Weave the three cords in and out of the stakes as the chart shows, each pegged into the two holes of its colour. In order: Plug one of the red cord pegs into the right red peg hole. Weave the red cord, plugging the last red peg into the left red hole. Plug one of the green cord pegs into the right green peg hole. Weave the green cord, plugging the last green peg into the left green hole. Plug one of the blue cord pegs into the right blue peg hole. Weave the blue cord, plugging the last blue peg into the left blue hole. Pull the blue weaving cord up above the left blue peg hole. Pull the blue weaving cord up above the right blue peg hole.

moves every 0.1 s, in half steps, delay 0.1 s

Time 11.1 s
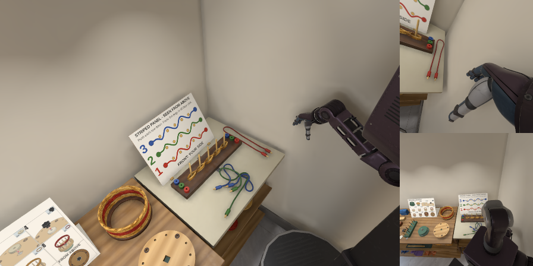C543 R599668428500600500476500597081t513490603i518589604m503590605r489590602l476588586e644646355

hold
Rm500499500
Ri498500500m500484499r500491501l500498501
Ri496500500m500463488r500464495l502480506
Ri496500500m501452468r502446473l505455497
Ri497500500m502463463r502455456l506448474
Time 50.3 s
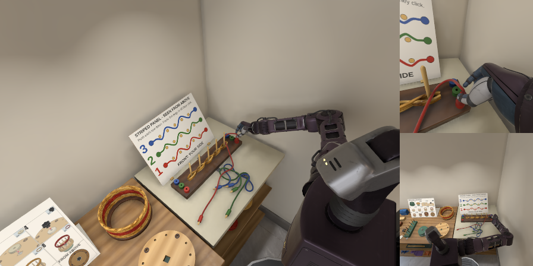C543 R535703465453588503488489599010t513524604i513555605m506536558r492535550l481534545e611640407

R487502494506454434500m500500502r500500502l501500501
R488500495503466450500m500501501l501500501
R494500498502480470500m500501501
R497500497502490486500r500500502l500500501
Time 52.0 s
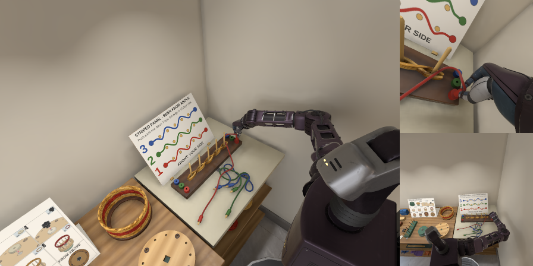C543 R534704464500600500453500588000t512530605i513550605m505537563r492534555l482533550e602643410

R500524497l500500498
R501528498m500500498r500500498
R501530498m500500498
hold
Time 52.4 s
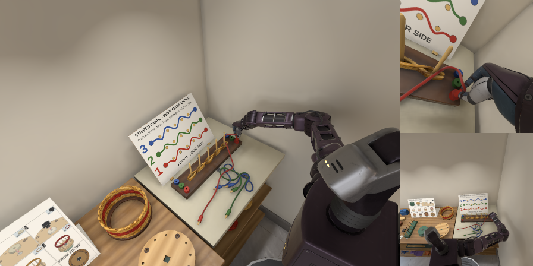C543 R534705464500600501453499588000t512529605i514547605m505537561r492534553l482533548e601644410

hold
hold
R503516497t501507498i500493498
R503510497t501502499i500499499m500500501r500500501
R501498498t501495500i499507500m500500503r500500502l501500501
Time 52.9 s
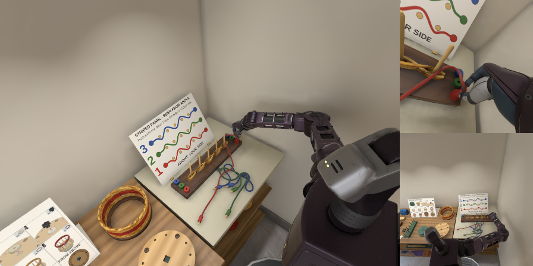C543 R534705464499600501453499588000t512529605i514547606m505537559r492534553l482533548e601644410

R501484498t501491500i499511500
R501466498t500491500i498511500r500500502l500500501
R498450493i499507500l500500501
R489450475496496505500t500498500i500502500l500500501
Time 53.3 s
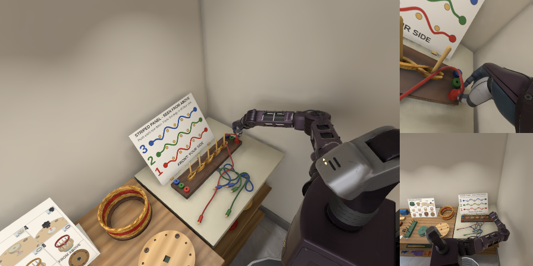C543 R535703465500600500453500588012t513522604i513557605m505537562r492534555l482533549e602643410

R476460454492490506500
R462484424487484513500
R450504401483480517500
R443518384480476517500
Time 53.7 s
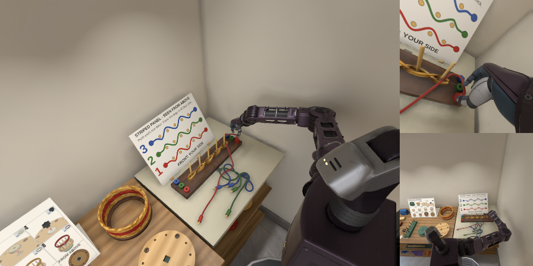C543 R530695456496600495448502585015t513520604i513559605m505537562r492534555l482533550e605639410

R438522378479474519500
R438524378479474519500
R439524376478474520500
R440524379478474520500
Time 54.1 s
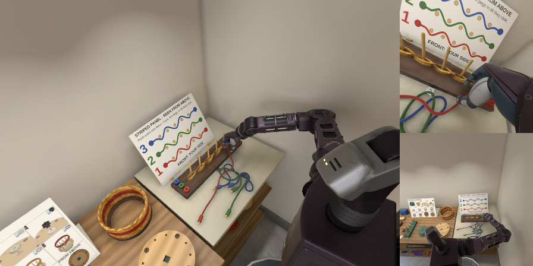C543 R518699433486597480434505575015t513520604i513559605m505537562r492534555l482533550e605642410

R438526378478474520500e476534498
R438526378479474519500e470542496
R438524378479476519500
R439524376477474518500
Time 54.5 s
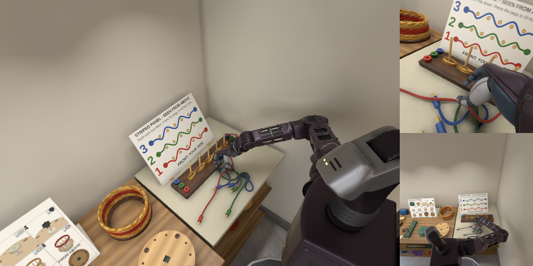C543 R506704408478590463421505561015t513520604i513559605m505537562r492534555l482533550e600649409

R438524378479474519500
R442524386479476519500
R445524391480478517500
R458516416486484514500
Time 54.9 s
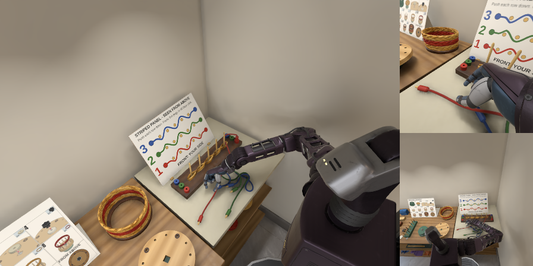C543 R494709384475581446411503545015t513520604i513559605m505537562r492534555l482533550e592661405

R471510442491488511500
R486506470
R495502488
hold
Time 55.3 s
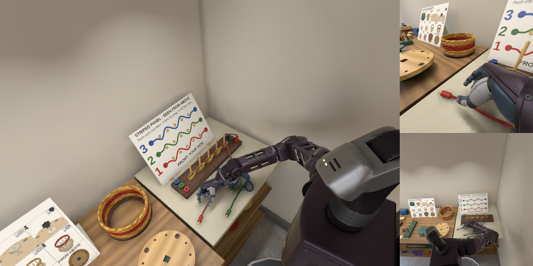C543 R488711371475575438407499537015t513520604i513559605m505537562r492534555l482533550e586668402

hold
hold
R495508488
R491516474498500499500
R487528460498498499500
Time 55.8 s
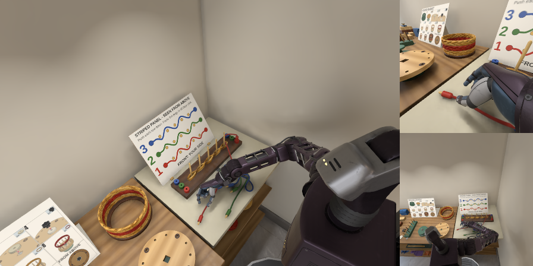C543 R488711370475574438407499537015t513520604i513559605m505537562r492534555l482533550e585669402

R483534455
R485538459
R489534470
R496526483
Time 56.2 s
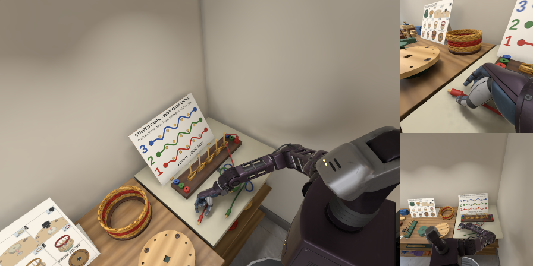C543 R485718362476574437407500536015t513520604i513559605m505537562r492534555l482533550e582675397

R496516492
R498508496
hold
Rt499500500
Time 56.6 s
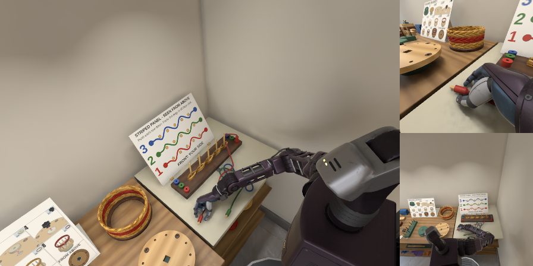C543 R484721360475574437407500536015t513520604i513559605m505537562r492534555l482533550e581677395

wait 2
Rt499505500i499495500
hold
Ri500494500
Rt500504500i501493500
Rt500504500i501493500
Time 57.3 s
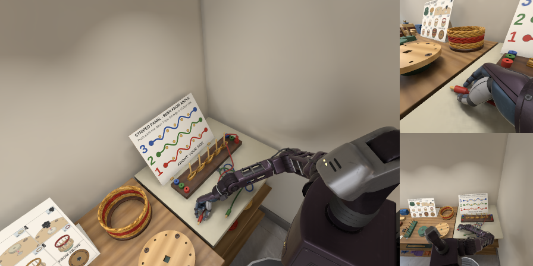C543 R484721360475574438407500536009t513524604i513555606m505537562r492534555l482533550e581677395

Rt500504500i501493500
Rt499501500i500496499
Rt500510497i502488496m500500499r500500499l500500499
Rt501520492i503479490m500500497r500500497l500500498
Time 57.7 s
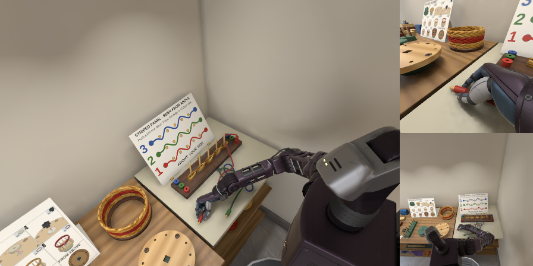C543 R484721360475574437407500536006t513525605i513551606m505537562r492534555l482533550e581677395

Rt502527488i505475487
R500498497m500500497l501500498
R500494500i501476488m500500497r500500498l501501498
R500480500501500498500t502522491i503479490r500500498
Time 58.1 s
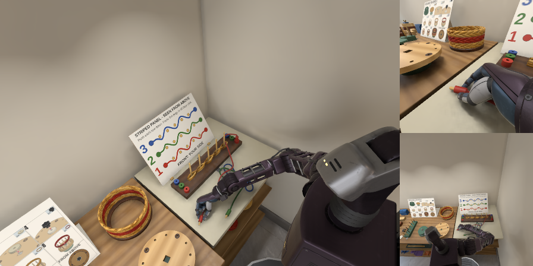C543 R484721360476574437407500536004t513527604i513549605m505537559r492534553l482533547e581677395

R500460503t503515495i503486495m500500497r500500498l500500498
R507448514505502497500t503512497i501488496r500500498l500500498
R517444533509504495500m500500498r500500498
R531450557516508490500t503515495i501485494m500500498r499500498l500500498
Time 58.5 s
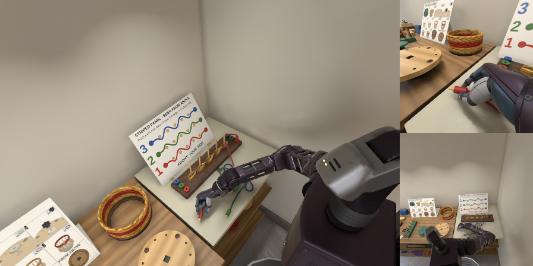C543 R485714362476576440407501537004t512526604i514550606m506537555r492534550l482534545e582675397

R544460581523510485500t503518493i503483493r499501498l500501498e536440541
R553470596528512482500t503521492i504480492m500501498
R556474604532512480500t503518494i503483493
R555474606532512480500t502512496i501488495r500501499l500501499
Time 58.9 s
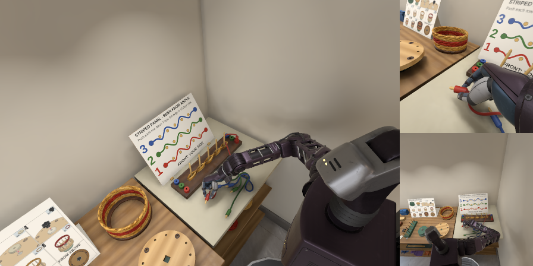C543 R494707380480587454410503544004t513527604i513550606m506537553r491535548l482535543e588665404

R555474606532512480500t502515495i502485494
R555476606531514479500t503512496i499487495r500501499
R555476606531514479500t503514495
R555476603532514480500t502512496i502488496
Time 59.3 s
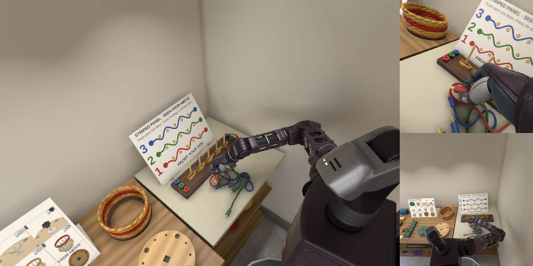C543 R505702402490596476415505553005t514527604i513550606m506538553r491536547l482535542e596653408

R553476605532512480500
R555476606532512480500
R553478605531514482500
R544482600528512482500
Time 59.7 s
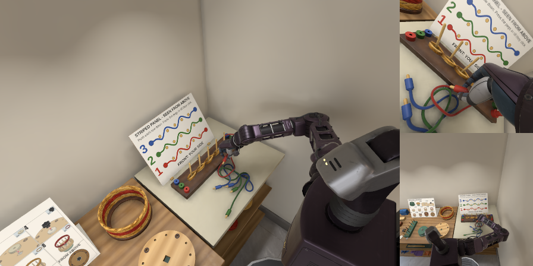C543 R517698424502600497421503561005t514527604i513550606m506538553r491536547l482535542e601645410

R528488591524510484500t501515495i503485494
R511496571517508489500t501517494i503482493
R496502546511504493500t501520493i503480492
R491504524t502522491i504478490
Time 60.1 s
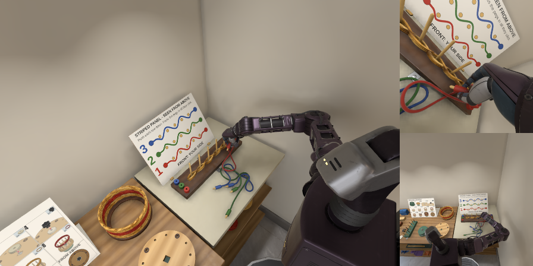C543 R522696441511599511425501566004t514527604i513550605m506538553r491536547l482535542e601643410

R494504508503500500500t501515495i502485494
R497500500t502512496i499487495
hold
Ri502488496
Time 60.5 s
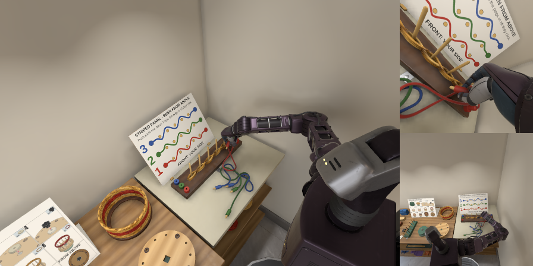C543 R521696444512598513425500567005t514527604i513550606m506538553r491536547l482535542e599645411

R496498499
R485500508
R471500522
R452502538e445518506
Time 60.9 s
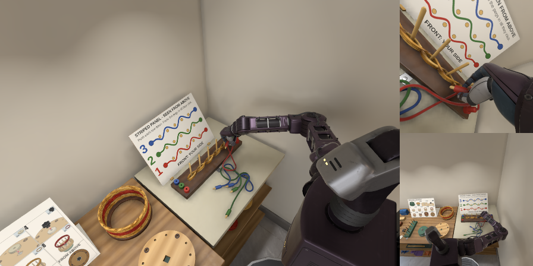C543 R519696445512598513425500567005t514527604i513550606m506538553r491536547l482535542e598645411

R438502550
R431500554t501513496i502486495
R429500547t501516495i503483494
R432498519t502519493i504481492
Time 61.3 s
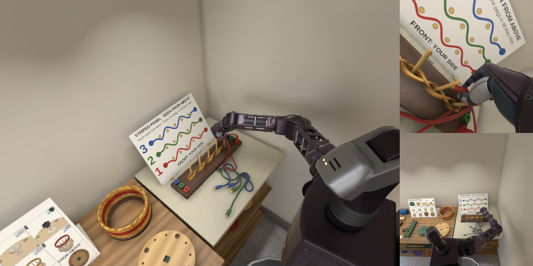C543 R507697455512599512425501567005t514527604i513550606m506538553r491536547l482535542e585649411

R436498486t502521492i504479491
R442498457t502519493i504481492
R456498440t501512496i502488496
R491498433
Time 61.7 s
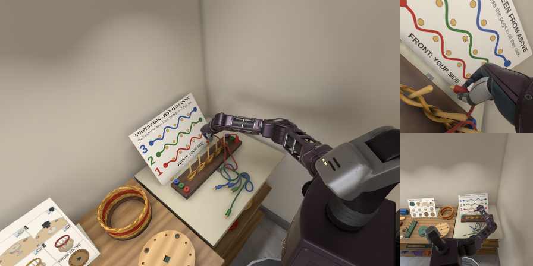C543 R495697452512598513425500566004t514527604i513549606m506538553r491536547l482535542e572652410

R527500431
R554498436t501515495i503485494
R563498438t501518494i503482493
R554498436t502520492i504480491
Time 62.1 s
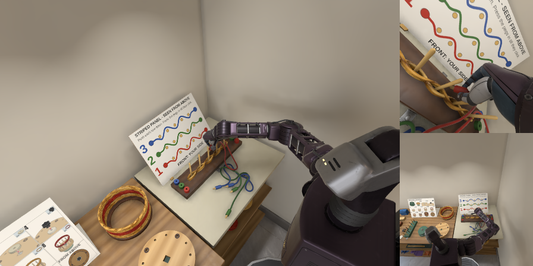C543 R500697439512598513425500567005t514527604i514550606m506538553r491536547l482535542e579654410

R535498433t502522491i504478490e538490501
R500498432t503525489i505476488e502496501
R466500435t503526489i505475488e465500502
R442500454t502522491i504478490e441498502
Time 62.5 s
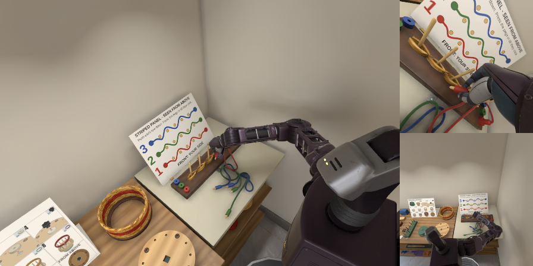C543 R505697426511598513425500567004t514527604i513549606m506538553r491536547l482535542e586652410

R436500480t501515495i503485494e434488504
R435500516t501512496i502488495e436482504
R434498541
R433498556t501514495i501485494
